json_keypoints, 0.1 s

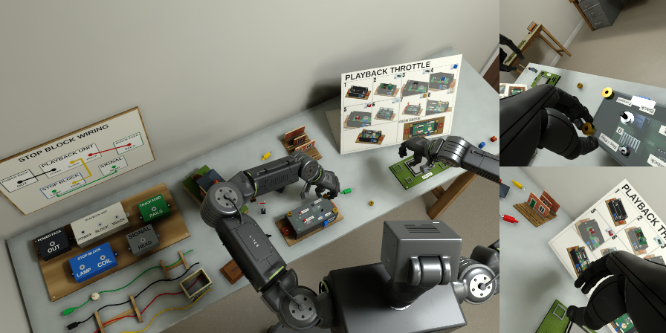R 499 -257 1002, 0 0 -100, 94 34 0, 24, tips 12 21 104, 20 58 106, 5 58 105, -8 34 56, -18 33 50. L 449 13 929, 1 3 -100, 13 99 3, 17, tips 13 -24 105, 21 -53 105, 5 -54 105, -9 -36 47, -18 -35 42. Base. Camera -136 378 2256, 48 -10 -87, -17 -99 2
{"right": {"points": [499.2, -256.8, 1122.1, 478.5, -264.2, 1002.1, 520.2, -249.2, 1002.2], "thumb": [12.4, 20.9, 103.9], "index": [19.7, 57.9, 105.5], "middle": [5.3, 57.8, 105.1], "ring": [-8.1, 33.9, 55.8], "little": [-17.7, 33.3, 49.6]}, "left": {"points": [448.6, 9.9, 1049.1, 451.7, 31.3, 929.6, 447.1, -5.1, 928.7], "thumb": [12.9, -23.9, 104.8], "index": [20.8, -52.7, 105.4], "middle": [4.9, -53.6, 105.0], "ring": [-8.7, -36.3, 47.1], "little": [-18.3, -34.8, 42.5]}, "base": [0.0, 0.0, 0.000]}

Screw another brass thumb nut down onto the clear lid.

{"right": {"points": [499.3, -257.0, 1122.0, 478.4, -264.4, 1002.0, 520.4, -249.4, 1002.0], "thumb": [12.2, 21.0, 104.0], "middle": [5.3, 57.3, 105.3], "ring": [-8.1, 33.9, 55.2], "little": [-17.5, 33.3, 49.7]}, "left": {"points": [448.3, 10.9, 1050.6, 443.6, 30.0, 930.8, 453.3, -5.6, 930.4], "thumb": [13.2, -23.1, 104.8], "index": [20.9, -54.0, 104.9], "middle": [4.9, -53.5, 105.0], "ring": [-9.0, -35.7, 47.0], "little": [-18.0, -34.8, 42.4]}, "base": [-0.1, 0.0, 0.000]}
